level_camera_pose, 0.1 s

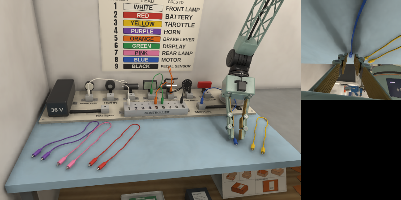R 386 529 708, -10 70 -71, 99 -1 -14, 27. Base. Camera 1414, 3 49 87, 100 -6 0
R596632427490570429599499486027 B500500500

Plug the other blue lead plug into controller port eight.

R596634427490571430599499485027
